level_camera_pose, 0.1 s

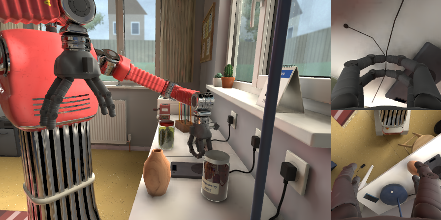R -198 110 444, 0 100 0, 64 0 77, 126, tips 18 -74 147, 18 74 147, -18 74 147, -18 -74 147. L 149 352 748, 0 100 0, 38 0 -92, 0, tips 18 7 130, 18 -7 130, -18 -7 130, -18 7 130. Camera 363, 0 20 98, 100 -2 0
R450528361500600500564500577126t500500500i500500500m500500500r500500500 L537588437500600500538500408000t500500500i500500500m500500500r500500500

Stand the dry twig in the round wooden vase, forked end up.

L537584437t500499499i500504498m500505497r500495498
